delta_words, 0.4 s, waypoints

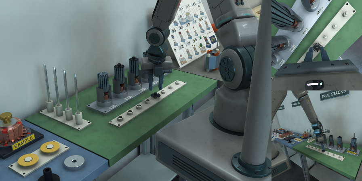R 68 571 1245, -2 98 17, 99 0 12, 26. Camera 1407, -1 43 90, 100 1 0

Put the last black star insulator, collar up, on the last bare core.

R right 1 down 24 tipaway 0
